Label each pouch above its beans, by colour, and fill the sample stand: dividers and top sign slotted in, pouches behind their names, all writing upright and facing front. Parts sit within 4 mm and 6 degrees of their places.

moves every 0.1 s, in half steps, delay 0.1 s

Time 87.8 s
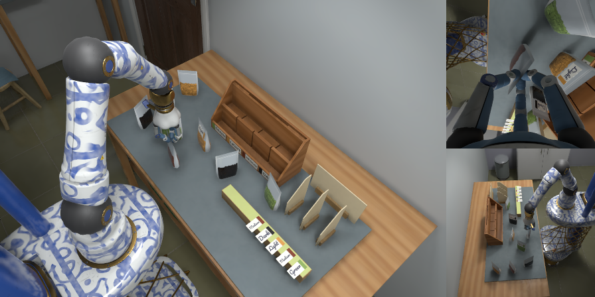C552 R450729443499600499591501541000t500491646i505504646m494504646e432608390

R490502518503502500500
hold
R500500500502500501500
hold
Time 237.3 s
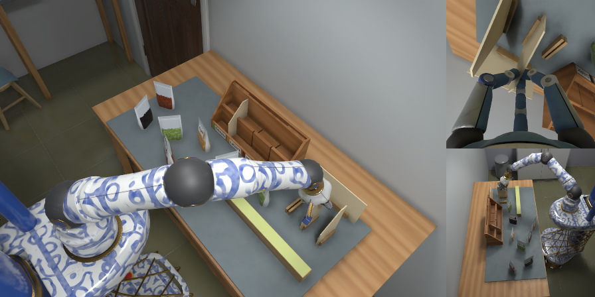C552 R572731383535590525437503578000t500490646i506504646m495503646e483639339

hold
hold
R500478500
R500454500
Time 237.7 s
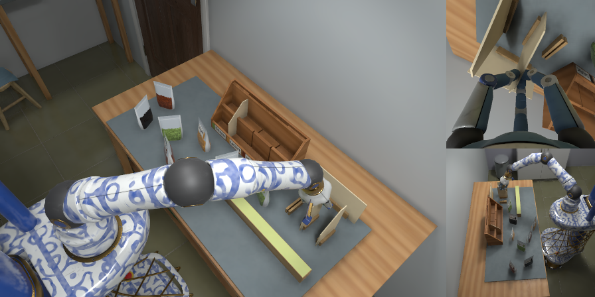C552 R572730383535590525437503578000t500491646i506504646m496503646e482638338

R494440505
R487434515500500503500
R471426541499500504500
R453420564497502505500
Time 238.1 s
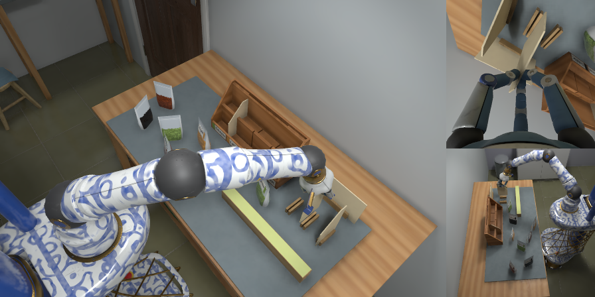C552 R570717386534591525437502578000t500491646i506503646m496503646e479633339

R439422580497502505500
R434426588497500505500
R430436593499500504500
R429442599501502506500
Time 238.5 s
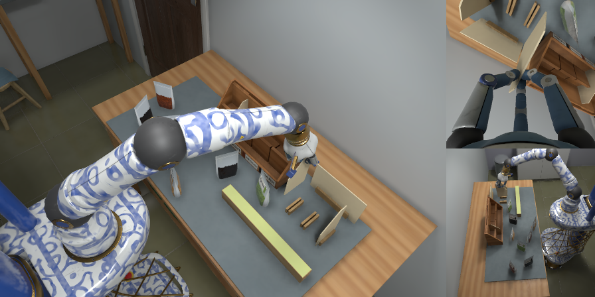C552 R554699406531592522438502579000t500491646i506503646m496503646e468618351

R427454601503504507500
R427468605505504506500e478484538
R425484611508504506500
R423500607510502507500
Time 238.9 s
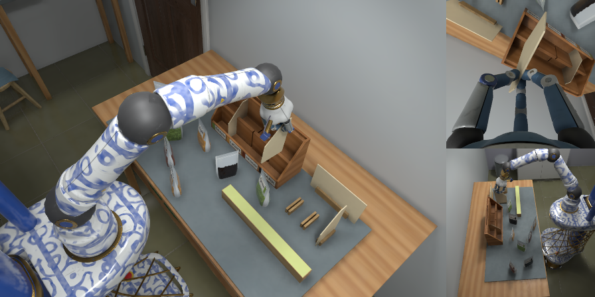C552 R540692426528593524440498580000t500491646i506504646m496503646e463614358

R420522598
R420542583
R430562566498496496500
R447570548493494493500
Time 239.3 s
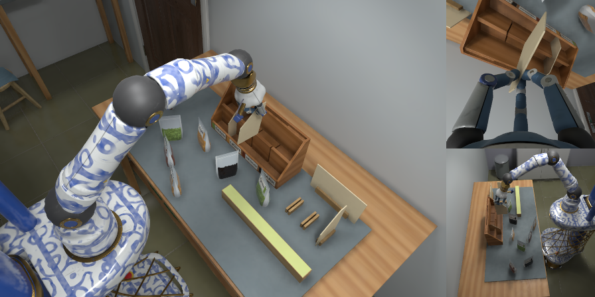C552 R521701448527593526440495580000t500491646i506504646m496504646e459614370

R467558530496494492500
R481538516497496493500
R493518507
hold
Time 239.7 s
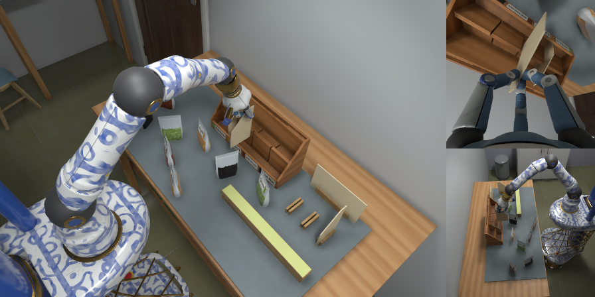C552 R516710452531592525438500578000t500491646i506504646m496504646e458615375

hold
hold
hold
hold
R508504503
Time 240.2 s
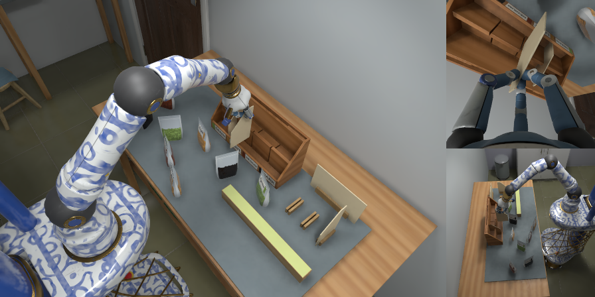C552 R516710452531592525438500578000t500491646i506504646m496504646e458615376

R514508508500502497500
R511510508
R505508506
R503508502
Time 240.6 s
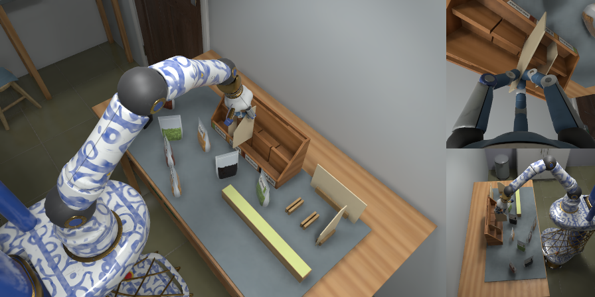C552 R518712454532592524438501579000t500491646i506504646m496504646e459617378

R503510500
R503510500
R504508498
R504508498
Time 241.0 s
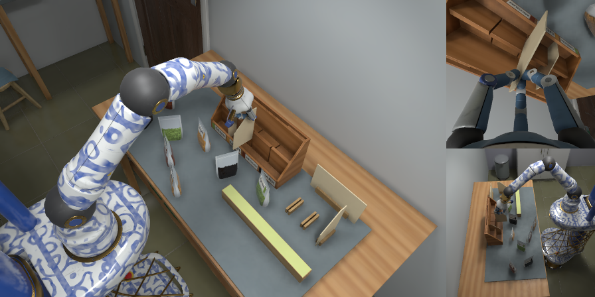C552 R519714454532592524439501579000t500491646i506504646m496504646e460618379

R501510498
R501510498
R504510498
R504510498
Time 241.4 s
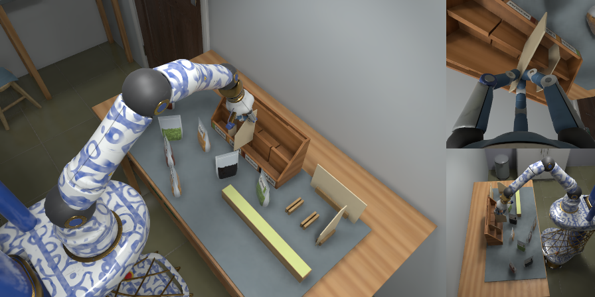C552 R520717454532592524438501579000t500491646i506504646m496504646e461619379

R503508500
R503506502
R505504506
hold
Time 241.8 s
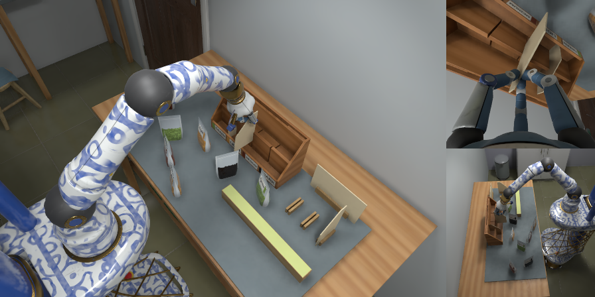C552 R520718454532592524438501579000t500491646i506504646m496504646e461620380

hold
hold
R500500500
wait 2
R510502510
R521502519500500497500
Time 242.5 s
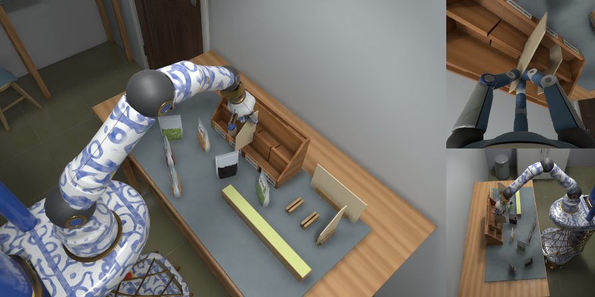C552 R521718455532592524438501579000t500491646i506504646m496504646e462621381

R526502523501500496500
R524502522501502496500
R521502519501502496500
R519506515
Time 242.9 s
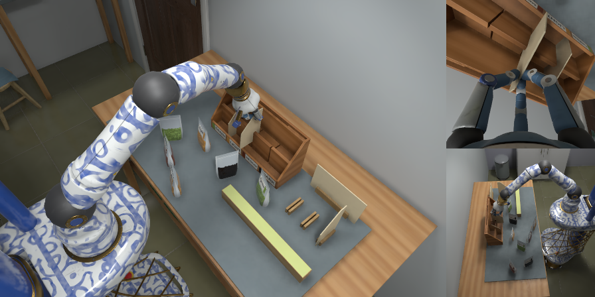C552 R526719459534591524439502579000t500491646i506504646m496504646e465626384

R510508510502500497500
R505514503
R502518501
R500524500
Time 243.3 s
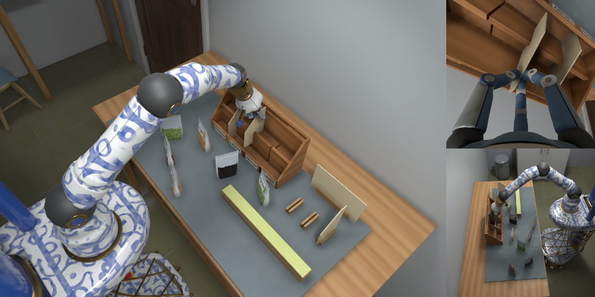C552 R528722461536590525439502579000t500491646i506504646m496504646e466628386

R498528499
R498528499
R500524497
R500516500
